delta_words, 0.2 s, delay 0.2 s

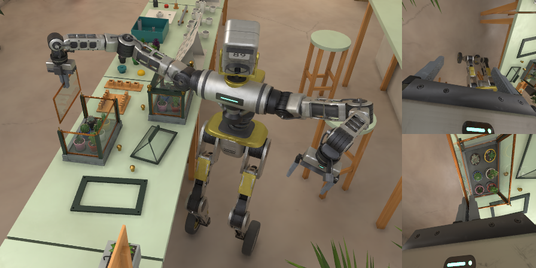R -563 988 1439, 0 100 0, 99 0 -12, 4. L 376 933 849, -24 97 10, -89 -26 37, 110. Base. Camera 1315, 2 66 75, 100 -4 0

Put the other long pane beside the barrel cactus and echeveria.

R left 2 down 5 near 3 cw 1 close 4 L right 0 tipaway 0 B500500500
